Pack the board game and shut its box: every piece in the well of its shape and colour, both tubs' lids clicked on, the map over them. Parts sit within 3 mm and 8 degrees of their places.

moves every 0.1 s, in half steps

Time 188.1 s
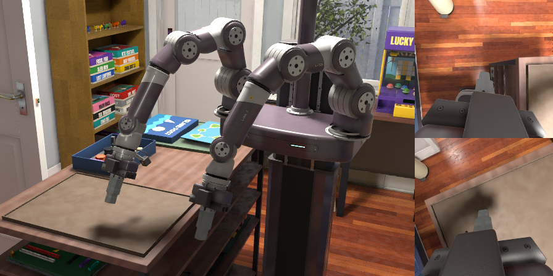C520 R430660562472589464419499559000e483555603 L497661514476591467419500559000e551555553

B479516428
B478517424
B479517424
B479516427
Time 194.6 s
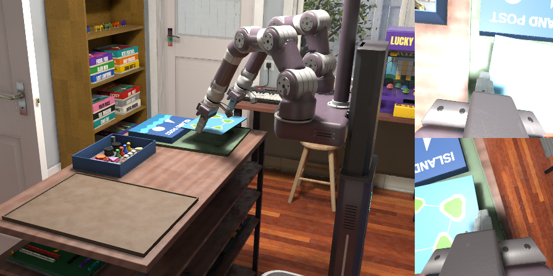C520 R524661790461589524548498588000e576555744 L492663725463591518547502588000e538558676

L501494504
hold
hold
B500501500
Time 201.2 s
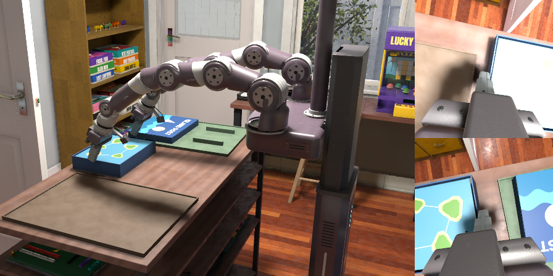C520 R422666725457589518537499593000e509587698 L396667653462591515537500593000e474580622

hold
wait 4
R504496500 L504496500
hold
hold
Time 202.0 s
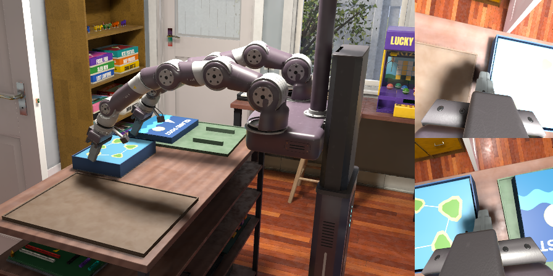C520 R422666725457589518537499593000e509586699 L396667653462591515537500593000e474579622

hold
R506480504 L505478502
R512462513 L508458510
R527458541 L520454529
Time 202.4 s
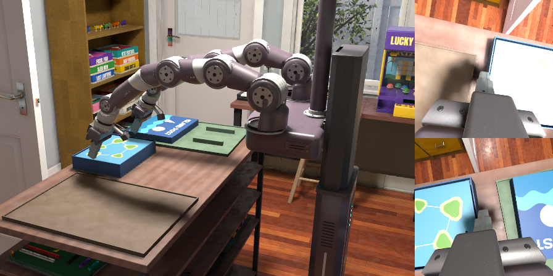C520 R423662727457589518537499593000e509583699 L396663654462591515537500593000e474576622

R543470569497502499500 L532468548500502500500
R553486589 L536484563
R554500592 L536498568
R552506591 L537506565
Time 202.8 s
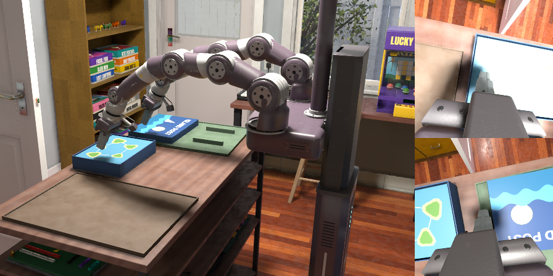C520 R432659743458589517538500593000e514576709 L403659665462591515538500593000e478573628

R550506588 L535508561500502500500
R543504571500502500500 L530506548
R533502551 L522502534
R519500525 L514500518
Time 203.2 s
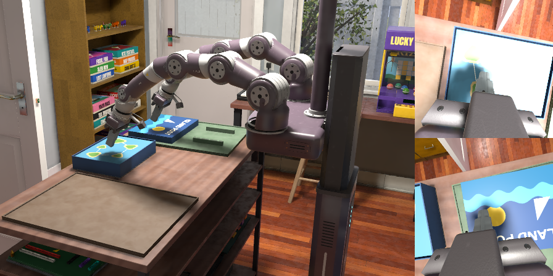C520 R441661759458589517538500592000e518577717 L408661676462591515538501592000e481574634

R507498508
hold
hold
hold
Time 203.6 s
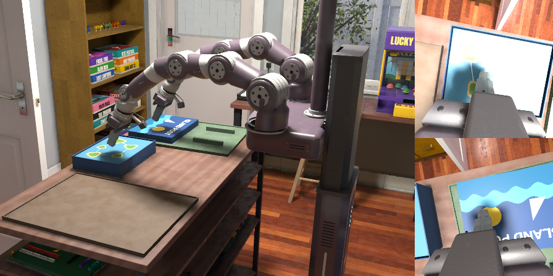C520 R441661760458589518538500592000e519577718 L409661677462591515539501592000e482575635

hold
R501498497
R500498496
hold
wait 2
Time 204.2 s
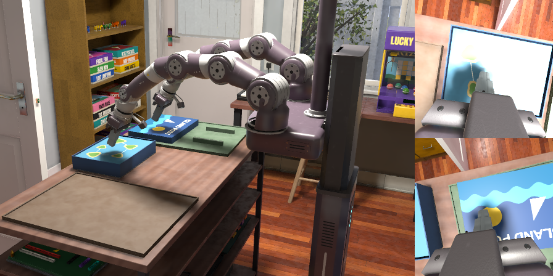C520 R441661760458589518538500592000e518577718 L409661677462591515539500592000e482575635

B500497500
B500488500
B500476500
L504496505 B500462500
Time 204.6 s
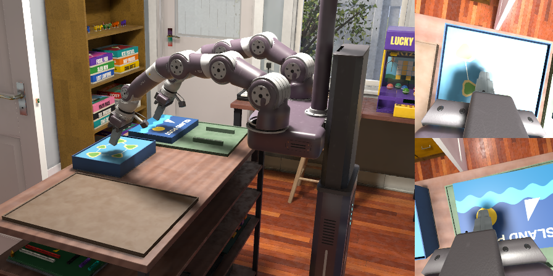C520 R443660764458589518538499592000e520577722 L411661682463591516539500592000e483574639

B500451500
B500442500
B499437500
B499434500
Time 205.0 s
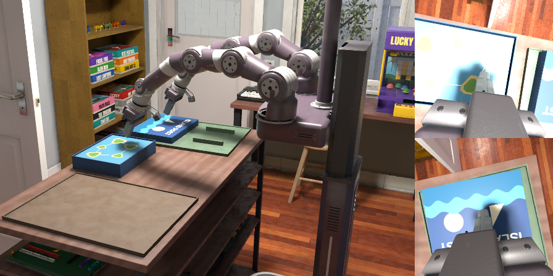C520 R453661788458589518538500592000e529577743 L421661706462591515539500592000e492575660

B500434500
B500437500
B500443500
B500452500
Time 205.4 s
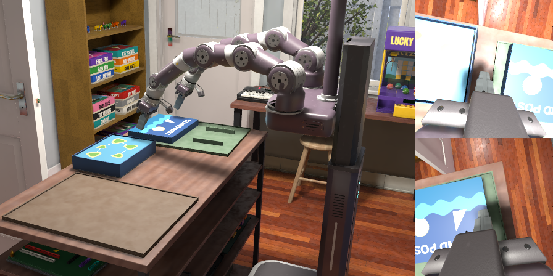C520 R463661812458589517538500592000e539577767 L431661729462591515539501592000e502575684

B500462500
B499474500
B500488500
hold
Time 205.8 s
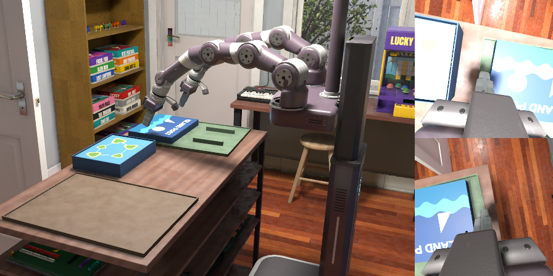C520 R467661820458589517538500592000e544577777 L434661738462591515538501592000e507574695

hold
hold
hold
hold
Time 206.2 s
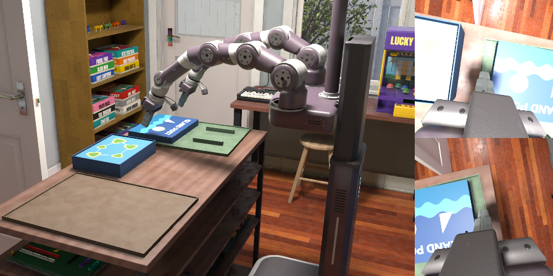C520 R466661819458589518538500592000e544577777 L434661737462591515539500592000e507575695

hold
hold
hold
R498522490 L504524499
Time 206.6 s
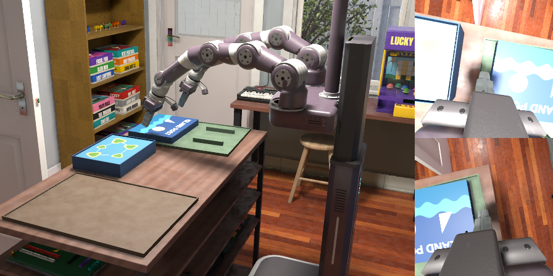C520 R466661819458589518538500592000e544577778 L434661737462591515539500592000e507575695

R496544484 L505548502
R494552481 L506556504
R493540483 L505542507
R496524484 L507526506
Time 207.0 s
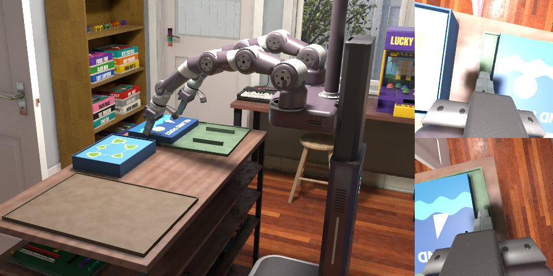C520 R464671816458589518538500592000e542584776 L435672738463592515538501592000e506583696

R499512486 L507512506
R498504484 L506504509
R496500484 L506500510
R496498484 L509498512
